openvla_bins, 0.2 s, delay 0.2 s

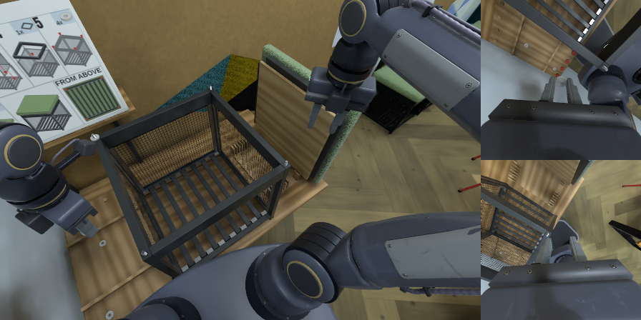R 182 -79 489, -1 55 83, 95 26 -16, 36. L -304 131 431, -5 65 76, 89 38 -26, 22. Base. Camera 881, 0 -58 -82

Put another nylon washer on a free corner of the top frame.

128 128 128 128 128 128 83 158 138 131 127 129 130 37 128 128 128
